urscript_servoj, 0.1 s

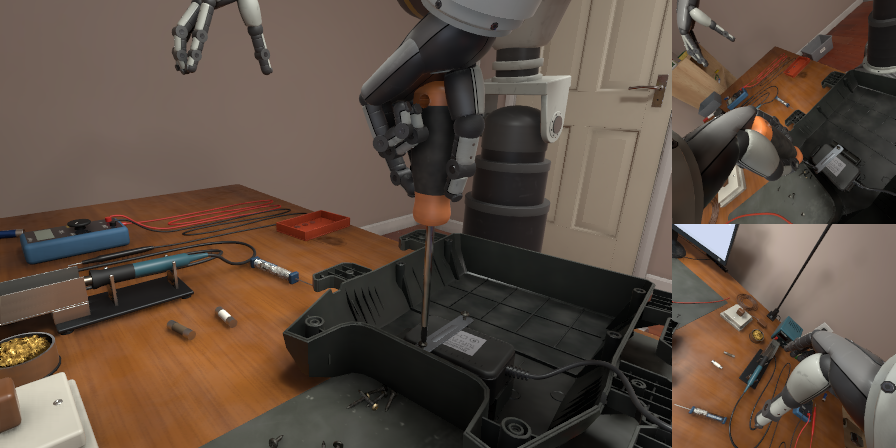R joints 107 34 -106 109 -125 70 -95, 593 -69 280, 0 0 -100, 100 0 0, 81, tips 13 -10 103, 18 89 104, 3 90 105, -11 90 102, -24 88 86. L joints 78 45 -76 68 111 -81 -74, 586 239 189, -12 8 -99, 9 99 7, 20, tips 12 -23 104, 20 -55 105, 6 -57 104, -9 -36 47, -18 -35 43. Torso joints 264. Camera 836 427 254, -61 -73 -30, -77 63 1
servoj([1.8703, 0.6013, -1.8587, 1.9058, -2.1788, 1.2138, -1.6605]) # right
rq_move(0) # right
set_thumb([0.013, -0.010, 0.103]) # right
set_index([0.018, 0.089, 0.104]) # right
set_middle([0.003, 0.090, 0.105]) # right
set_ring([-0.011, 0.090, 0.102]) # right
set_little([-0.024, 0.088, 0.086]) # right
servoj([1.3632, 0.7837, -1.3294, 1.1948, 1.9311, -1.4200, -1.2993]) # left
rq_move(193) # left
set_thumb([0.012, -0.023, 0.104]) # left
set_index([0.020, -0.055, 0.105]) # left
set_middle([0.006, -0.057, 0.104]) # left
set_ring([-0.009, -0.036, 0.047]) # left
set_little([-0.018, -0.035, 0.043]) # left
set_torso([0.264])

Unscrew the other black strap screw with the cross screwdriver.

servoj([1.8725, 0.5967, -1.8570, 1.8979, -2.1742, 1.2136, -1.6657]) # right
servoj([1.3561, 0.7846, -1.3731, 1.1811, 1.9495, -1.3847, -1.3295]) # left
rq_move(240) # left
set_thumb([0.014, -0.044, 0.097]) # left
set_index([0.018, -0.047, 0.103]) # left
set_middle([0.005, -0.049, 0.101]) # left
set_ring([-0.009, -0.036, 0.046]) # left
set_torso([0.262])
